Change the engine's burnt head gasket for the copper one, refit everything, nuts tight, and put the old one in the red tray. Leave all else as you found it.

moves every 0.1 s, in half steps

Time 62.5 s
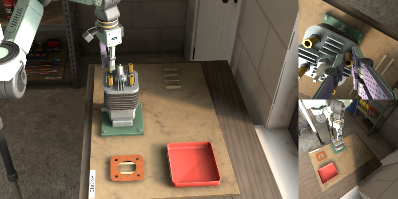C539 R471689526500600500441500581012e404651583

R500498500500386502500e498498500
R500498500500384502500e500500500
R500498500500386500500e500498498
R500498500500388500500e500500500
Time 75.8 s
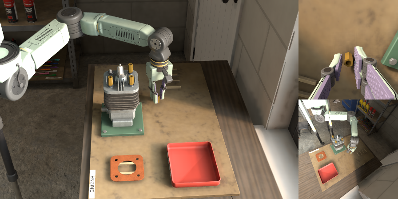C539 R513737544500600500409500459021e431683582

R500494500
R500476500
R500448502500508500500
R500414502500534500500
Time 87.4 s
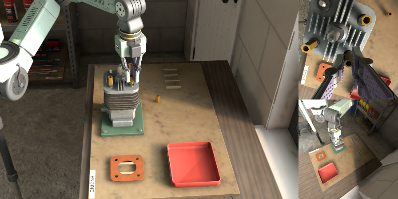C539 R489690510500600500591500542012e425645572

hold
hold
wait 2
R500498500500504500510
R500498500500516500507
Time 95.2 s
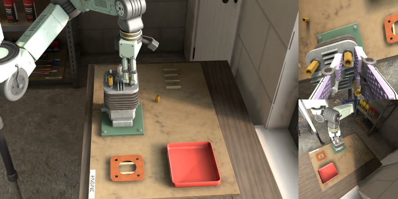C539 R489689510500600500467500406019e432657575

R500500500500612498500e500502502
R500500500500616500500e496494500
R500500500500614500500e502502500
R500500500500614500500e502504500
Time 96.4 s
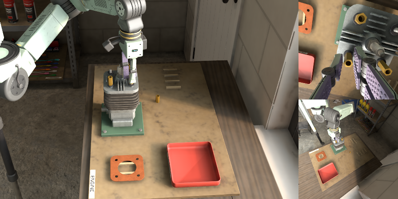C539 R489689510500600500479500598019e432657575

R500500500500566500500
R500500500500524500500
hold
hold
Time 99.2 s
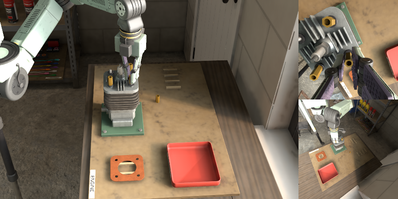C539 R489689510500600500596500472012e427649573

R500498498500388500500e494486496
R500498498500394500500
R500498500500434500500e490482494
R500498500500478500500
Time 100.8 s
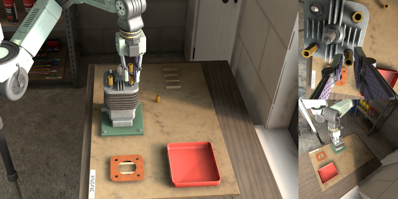C539 R489689510500600499599500514019e426647573

R500500500500610500500
R500502500500612498500
R500500500500614498500e518530504
R500500500500614500500e504504500
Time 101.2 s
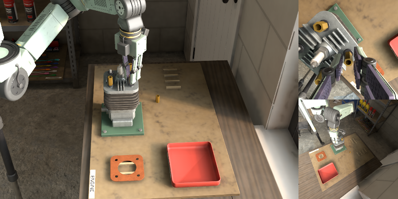C539 R489689510500600500575500434019e432657575

R500500500500612500500e504502498
R500500500500612498500e502504500
R500500500500612498500e498498500
R500500500500614500500e500500500
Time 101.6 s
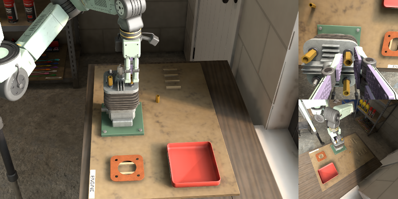C539 R489689510500600500500500400019e432657575

R500500500500616500500e498496500
R500500500500614498500e500500500
R500500500500614498500e500504502
R500500500500614500500e498498500
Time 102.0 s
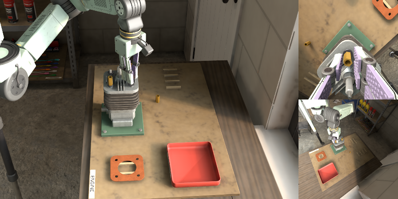C539 R489689510500600500430500428019e432657575

R500500500500612500500e496494500
R500500500500614500500e502502500
R500500500500612500500e502502500
R500500500500612500500e500500500
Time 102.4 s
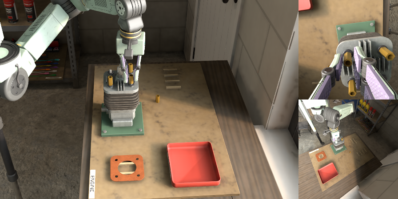C539 R489689510500600500401500517019e432657574

R500500500500614498500e500504502
R500500500498614498500e498502502
R500500500500612500500e502502500
R500500500500612500500e502498498
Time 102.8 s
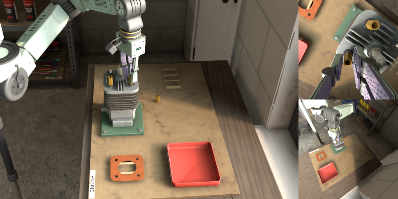C539 R489689510500600500440500580019e432657575

R500500500500614500500e496492498
R500500500500606500500e502502500
R500500500500564500500
R500500500500524500500
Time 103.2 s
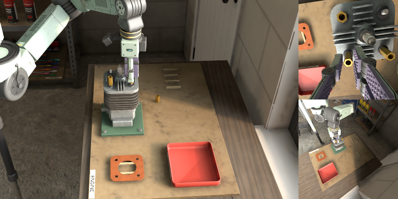C539 R489689510500600500508500600019e433658575

R500500500
hold
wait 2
R500502500
hold
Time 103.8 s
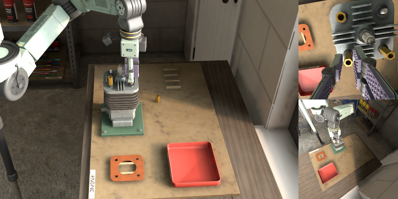C539 R489689510500600500509500600019e433658575

hold
hold
R500500500500496500481
R500500500500484500500
R500500500500446500500
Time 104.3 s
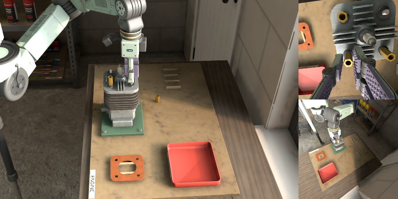C539 R489689510500600500506500600018e433658575

R500500500500408500500e470454494
R500498502500390500500
R498498502500386500500e480470494
R498498502500382502500e494490498
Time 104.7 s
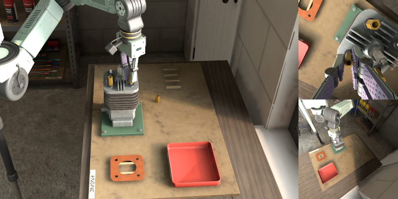C539 R489689510501600500433501574012e427649573

R498498502500386502500e496492498
R498498500502386502500e502498498
R498498500502384502500e502502500
R498498500500384502500e498496500
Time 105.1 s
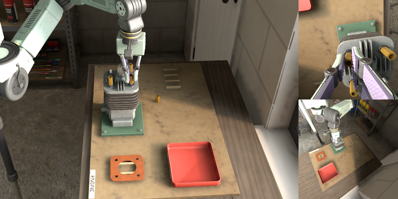C539 R489689510500600500400500508012e427649573

R496498500500384502500e498496500
R496496500500388502500e502502500
R496496500500388502500e500500500
R498496498500384502500e498496498
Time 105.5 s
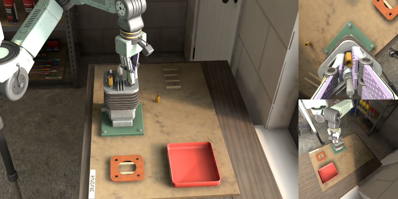C539 R489689510500600500438500421012e427649573

R498496498500386502500e500500500
R498496498500388502500e502502500
R498496498500388500500e498496498
R498496498500388500500e500498500
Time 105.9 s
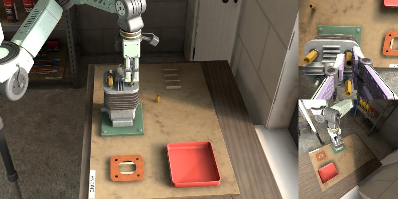C539 R489689511500600500519500402012e427648573

R500496498500386500500e502502500
R500496498500386500500e500496498
R500494498498384500500e500496498
R500494498498384500500e502500500
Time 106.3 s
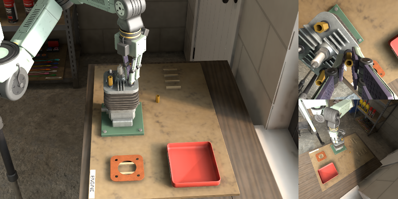C539 R488689510500600500588500452012e426648573

R500494498500388500500e496490496
R502494498500386500500e496490496
R502494500500392500500e490482494
R500496500500432500500
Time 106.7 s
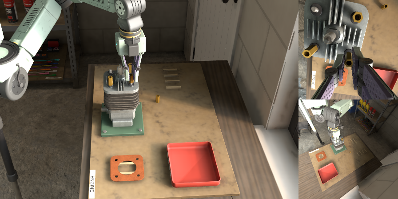C539 R489688510500600500594500534012e425646572

R500500500500478500500
hold
hold
R506482502500514500500
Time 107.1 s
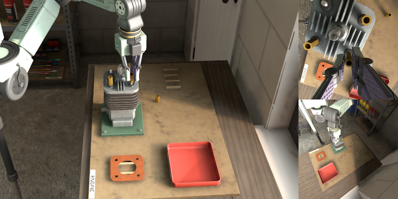C539 R489688510500600500590500543012e425644572

R516466510500534500500
R548470527500566500500
R578482541500594500500
R593496549500604500500
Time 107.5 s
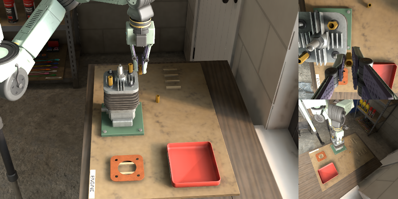C539 R498682516500600500600500498012e432649571

R599500553500608498500
R593506551500602496500
R589512547502602496500
R578528541502606496500
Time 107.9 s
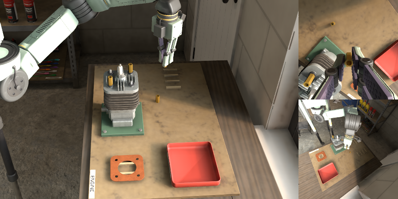C539 R516683526499600499575500434012e445658566

R568546535502614498500
R554566527502616498500e518524492
R538580520500612496500e500510504
R522596514500614496500e494530518
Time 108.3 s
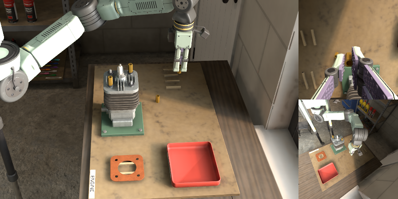C539 R530694533499600500500500400012e450663563

R512610508500614498500
R506616504500614500500
R502620500500614500500
R500608500498586498500
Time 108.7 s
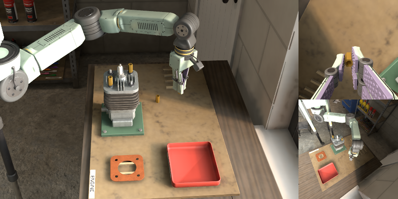C539 R532721534500600500417500444012e450676568

R500590500498540498500
R500564500500510500500
R498542500
R500522498
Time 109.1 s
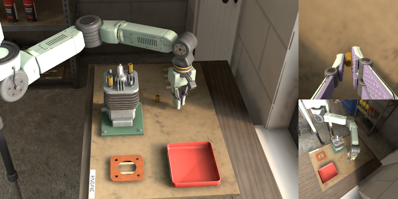C539 R532736534500600500409500459012e449684569

R500508500
hold
hold
R500500500
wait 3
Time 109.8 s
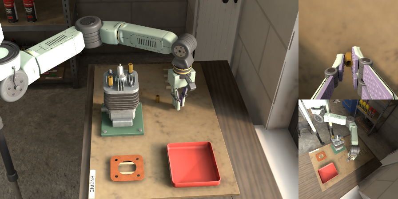C539 R532737534500600500409500459012e449685569

R500502500500500500510
R500502500500500500509
hold
hold
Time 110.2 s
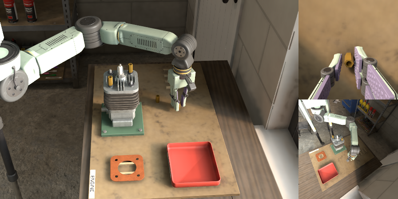C539 R532738534500600500409500459021e449685569

R500496500
R500482500
R500462500500502500500
R500432500500522500500
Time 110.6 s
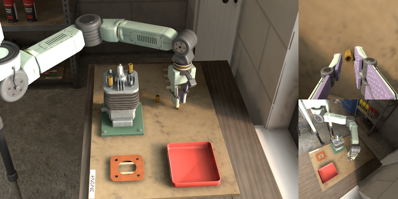C539 R532732534500600500408500462021e449683569

R502406500500544500500
R500390500500556500500
R500384500500562500500e500426480
R494384500500568500500e496424480
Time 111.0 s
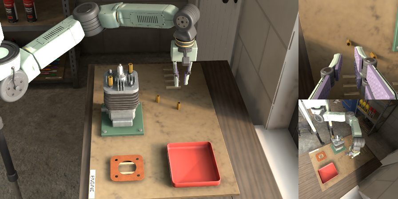C539 R532707534500600500400500505021e450670566

R486386498500572500500
R468392496500580500500
R448404493500584500500
R424430489500582500500e454462523
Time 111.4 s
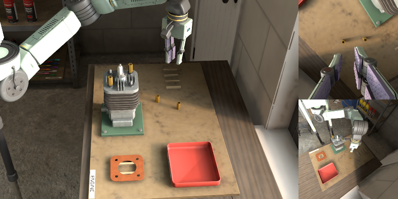C539 R523685533501600500421501562021e447658564

R402458487500578500500e432470541
R390482485500574500500e431492549
R386496485500568502500e423490547
R392506485500564502500e426494541
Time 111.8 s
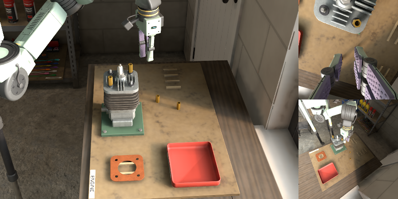C539 R499681529501600501465500594021e431654574

R402512485498558502500e442514537
R436524491498542504500e458514526
R470536496498524502500e470500512
R490538498498510502500e482502508
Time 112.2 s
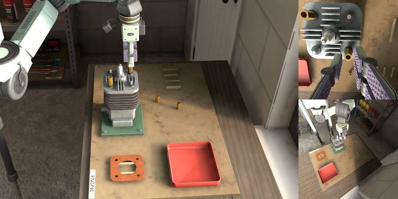C539 R488685527501600500491500600021e420655580

R498534500
R500520500
hold
R500500500500500500500
hold
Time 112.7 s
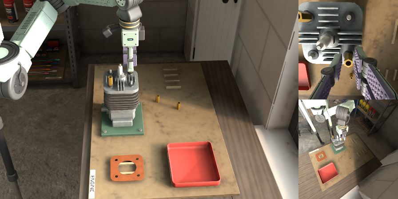C539 R487690527500600500492500600021e419656581

R500500500500500500479
hold
hold
hold
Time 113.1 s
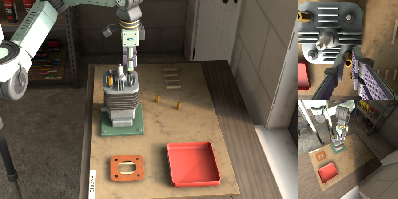C539 R487690527500600500492500600013e419656581

hold
hold
R500500500500494500500
R500500500500456500500
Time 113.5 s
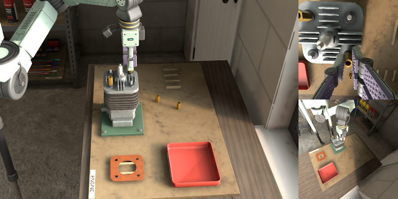C539 R487690527500600500491500600012e419656581

R500500500500412502500
R500500500500388502500
R500500500500384502500e486470490
R500500500500384500500e500496498
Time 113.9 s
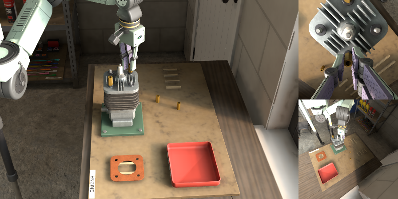C539 R487690527500600500418500557012e415649578

R500500500500384500500e504506502
R500500500500386502500e500498498
R500500502500386502500e500498498
R500500502500384502500e502506502
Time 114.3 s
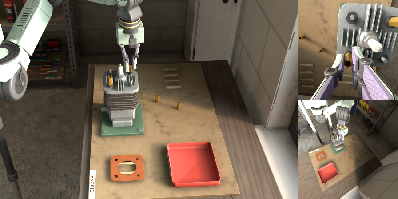C539 R488690527500600500403500474012e415649578

R498500500500386502500e500500500
R498500500500384502500e500498500
R498500500500384502500e504504502
R498500500500384502500e502502500
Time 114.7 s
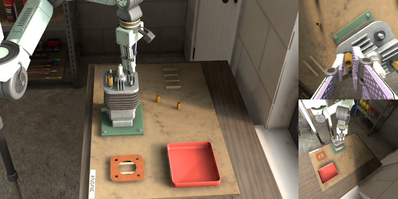C539 R488690527501600500458500409012e416649579

R498500500500386502500e500498498
R498500500500384502500e502502500
R498500500500384502500e504506502
R498500500500384502500e500500500
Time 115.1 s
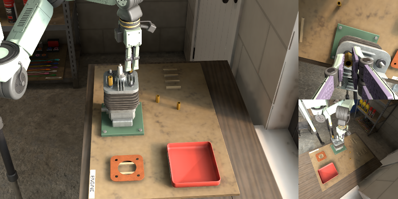C539 R488690527500600500533500406012e416649579

R498500498500384502500e500500500
R498500498500386502500e498496498
R498500498500384502500e496492498
R498500498500384502500e500500500
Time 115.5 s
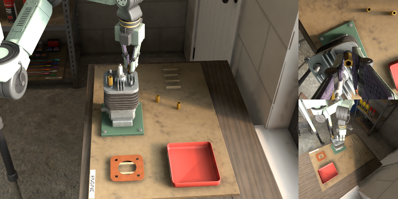C539 R488690527500600500597500476012e415648578

R498500498500384502500e502504502
R500500498500386502500e498494498
R500500498500392500500e492484494
R500500498500426500500e494490496
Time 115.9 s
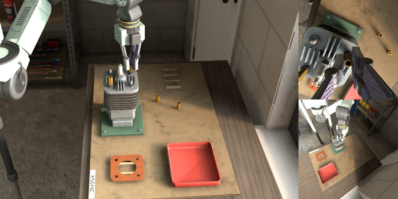C539 R487690527500600500588500548012e415647578

R500500498500472500500
hold
hold
R500500498500504500510
R500500498500516500507
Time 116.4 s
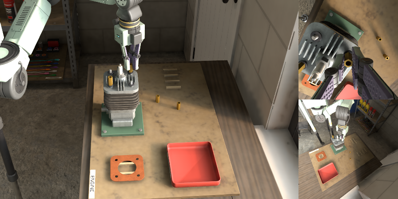C539 R487690527500600500581500558013e414647578

R500500498500556500500
R500500502500594500500
R502500500498610500500e530556516
R502500500500614500500e528548512
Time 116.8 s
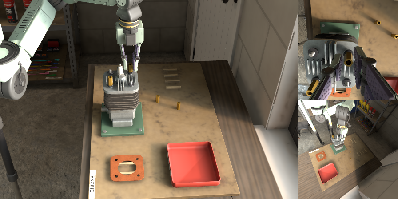C539 R487690527500600500600500502019e419655580

R500502500500614500500e514520504
R498500500500614500500e498496500
R500500500500612498500e500500500
R500500500500614498500e500502500
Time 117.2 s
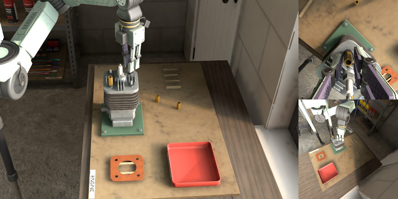C539 R487690527500600500566500424019e420657581

R500500500500612500500e496494498
R500500500500614500500e502502500
R500500500500612498500e502502500
R500500500500612498500e496494500
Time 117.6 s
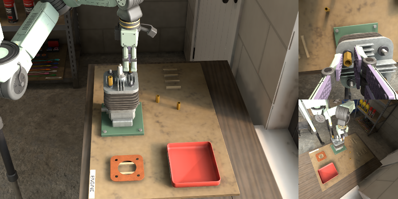C539 R487690527500600500485500401019e420657581

R500500500500612500500e502502500
R500500500500614500500e500500500
R500500502500614500500e504506500
R500498500500616500500e502502500
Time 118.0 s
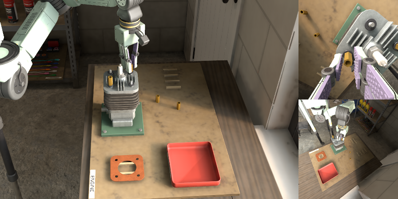C539 R487690527500600500415500447019e421658581

R500500500500614498500e494494500
R500500500500616498500e500504502
R500500500500616500500e502502500
R502502500500612500500e496492498
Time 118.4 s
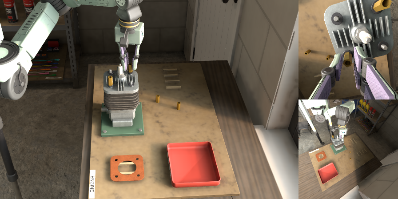C539 R487690527500600500405500530019e421658581

R500500500500614500500e500500500
R498498500500616500500e500500500
R500500500500614500500e498496500
R500500500500606500500e498498500
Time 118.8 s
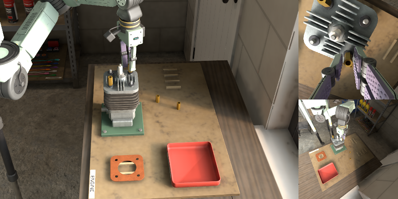C539 R487690527500600500462500593019e420657581

R500500500500564500500
R500500500500522500500
R500500500500504500500
hold
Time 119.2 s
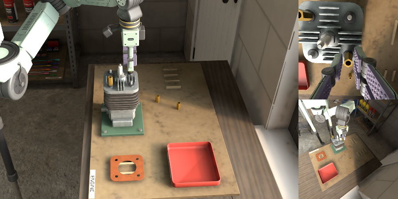C539 R487690527500600500490500600019e421658581

hold
R502500500500496500481
R502500500500484500500
R500500500500446500500
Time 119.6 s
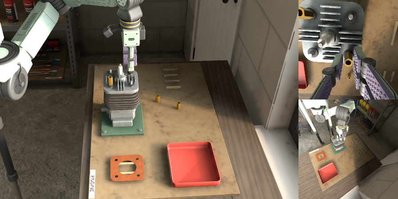C539 R488690527500600500485500599016e421657580

R498500500500408500500e472454490
R498500500500392500500
R498500500500386500500e486474492
R498500500500386502500e500500500
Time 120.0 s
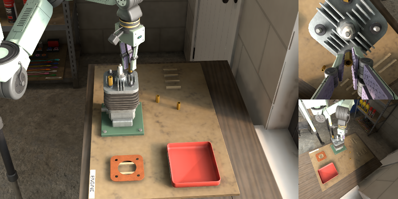C539 R488690527501600500420500560012e416649578

R498500500500388502500e502502500
R498500500500386502500e500500500
R498500500500388500500e498498500
R498500500500388500500e496494498
